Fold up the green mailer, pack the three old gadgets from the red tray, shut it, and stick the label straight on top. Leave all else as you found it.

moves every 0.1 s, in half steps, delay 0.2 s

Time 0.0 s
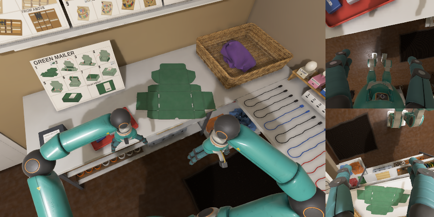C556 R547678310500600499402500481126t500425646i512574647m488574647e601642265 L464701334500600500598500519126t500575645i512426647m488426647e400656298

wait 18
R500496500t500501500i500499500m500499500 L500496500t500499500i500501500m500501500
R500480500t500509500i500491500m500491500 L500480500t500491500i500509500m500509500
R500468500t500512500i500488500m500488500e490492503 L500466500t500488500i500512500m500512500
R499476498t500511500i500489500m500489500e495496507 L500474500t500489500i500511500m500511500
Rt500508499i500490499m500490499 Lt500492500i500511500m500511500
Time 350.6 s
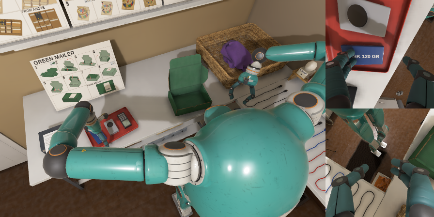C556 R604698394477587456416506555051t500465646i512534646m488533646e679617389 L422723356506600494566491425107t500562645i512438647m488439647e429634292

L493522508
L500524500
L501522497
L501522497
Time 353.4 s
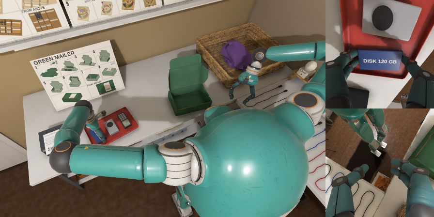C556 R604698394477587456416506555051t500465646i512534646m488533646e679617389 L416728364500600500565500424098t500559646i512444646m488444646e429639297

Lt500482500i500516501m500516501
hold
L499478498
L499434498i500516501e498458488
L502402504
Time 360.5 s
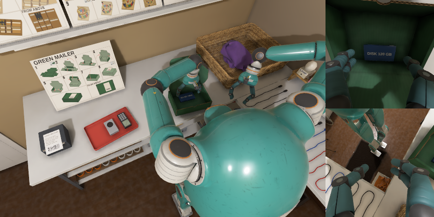C556 R604697394477587456416506555051t500465646i512534646m488533646e679616389 L543714422501600501404501471111t500565646i512436647m488436647e491647369

L470480441500478500500
L447492458500468500500
L436500468497464499500
L433500471497464499500
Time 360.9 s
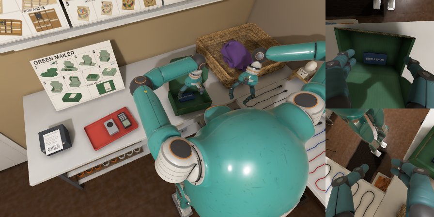C556 R605698394477587456416506555051t500465646i512534646m488533646e679617389 L540704408501600501409501459111t500565646i512436647m488436647e476642365

L435500471499464498500
L435500471500464500500
L435500471498464501500
L433500471498462501500
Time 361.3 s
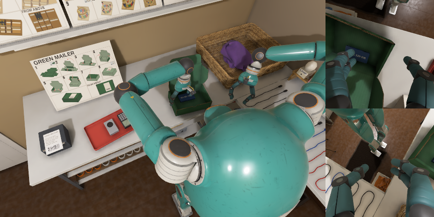C556 R604698394477587456416506555051t500465646i512534646m488533646e679617389 L527704402501600501421502439111t500565646i512436647m488436647e466643359

L434500473500464500500
L433500474500464500500e448490452
L433500483500464500500
L430500491498464501500
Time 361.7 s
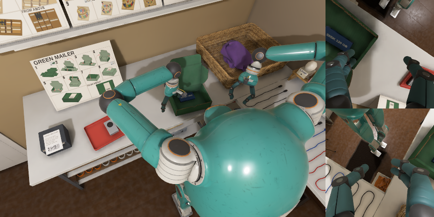C556 R604698394477587456416506555051t500465646i512534646m488533646e679617389 L511704395501600501444501417111t500565646i512436647m488436647e451642346

L428498497497464499500
L427498497497464499500
L428498497498464501500
L429498498499464503500
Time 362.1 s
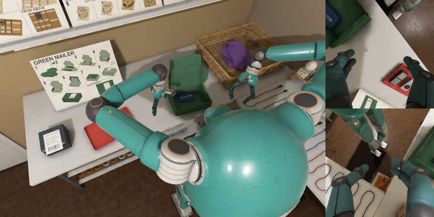C556 R604698394477587456416506555051t500465646i512534646m488533646e679617389 L497704393501600500466501406111t500565646i512436647m488436647e445641339

L427500497498464501500
L428500497500464500500
L431502493500464500500
L435504487500464500500
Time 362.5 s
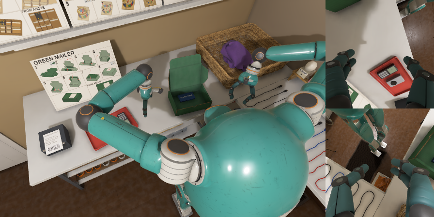C556 R604698394477587456416506555051t500465646i512534646m488533646e679617389 L481703392501600499493499400111t500565646i512436647m488436647e439639331

L435506484501464502500e482486462
L435506484501464502500
L437506483500464500500
L437508483498464501500
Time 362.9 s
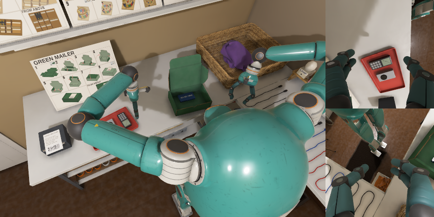C556 R604697394477587456416506555051t500465646i512534646m488533646e679617389 L466704389501600500521500402111t500565646i512436647m488436647e435637322

L438508485499466503500
L443506487501468502500
L463504490500480500500
hold
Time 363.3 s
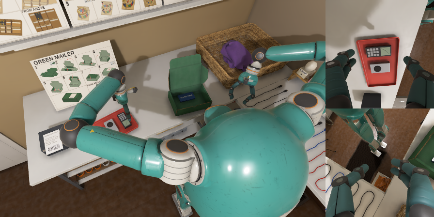C556 R604698394477587456416506555051t500465646i512534646m488533646e679617389 L452705386501600500546500411111t500565646i512436647m488436647e432636315

hold
hold
hold
L504532503t500497500i500504500m500503500
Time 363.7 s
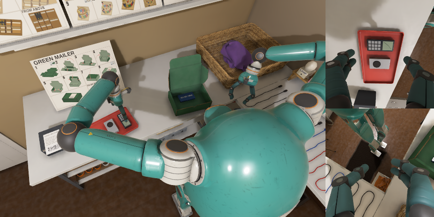C556 R604698394477587456416506555051t500465646i512534646m488533646e679617389 L448706384501600500554500416111t500565646i512436647m488436647e432636313

L506564503501498502500t500495501i500503501m500503501
L508578503t500498500i500503500m500503500
L506572503t500496501i500503501m500503501
L505554502t500491501i500507501m500507501
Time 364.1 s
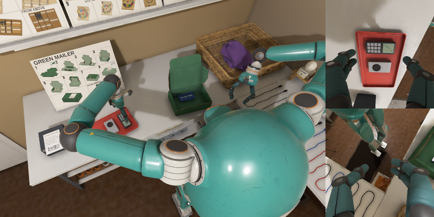C556 R604698394477587456416506555051t500465646i512534646m488533646e679617389 L448713385500600500554500416107t500562646i512438647m488438647e432639314

L503534501t500499500i500501500m500501500e504512507
L500526500t500496500i500504500m500504500e503506505
L500524500t500506499i500497499m500497499
L500516500t500505499i500497499m500497499
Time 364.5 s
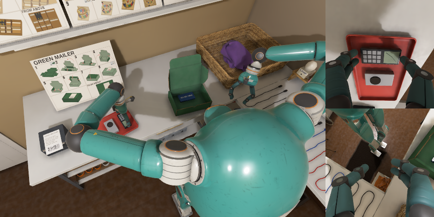C556 R604698394477587456416506555051t500465646i512534646m488533646e679617389 L449725385500600500555500416096t500556647i512443648m488443648e434645316

Lt500505499i500496499
Lt500502499
Li500499500
Lt500493500i500504500m500504500
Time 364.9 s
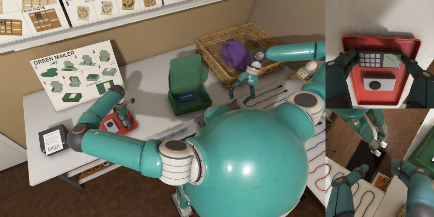C556 R604698394477587456416506555051t500465646i512534646m488533646e679617389 L449728385500600500555500416104t500562646i512440647m488440647e434647316

Li500505500m500505500
Li500505500m500505500
Lt500502500i500505500m500501500
Lt500499501i500503501m500503501
Lt500491502i500507501m500508501
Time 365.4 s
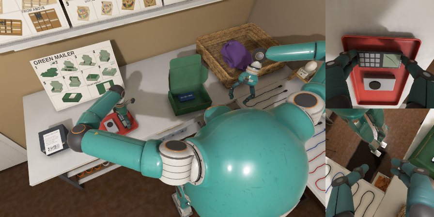C556 R604698394477587456416506555051t500465646i512534646m488533646e679617389 L449728385500600500555500416097t500558645i512443646m488443647e434647316

Lt500482501i500511501m500513501
Lt500482501i500512501m500513501
L500494500t500481500i500514500m500514500
L500454500t500482500m500515500
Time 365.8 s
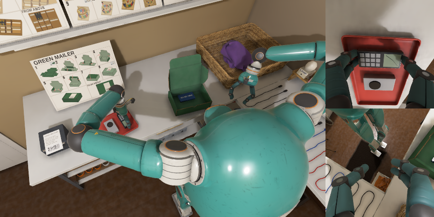C556 R604698394477587456416506555051t500465646i512534646m488533646e679617389 L449728385500600500555500416095t500557646i512445647m488445647e434647316

L501412502
L508398503500502500500
L518410500498508501500
L535444502498520501500
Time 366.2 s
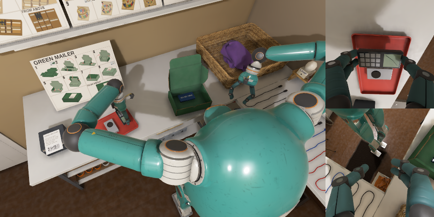C556 R604697394477587456416506555051t500465646i512534646m488533646e679617389 L450716385500600501555501416094t500557646i512445647m488445647e433642315

L552478505498530501500
L561496504498534501500
L565498504499536503500e511500530
L567498503499538503500
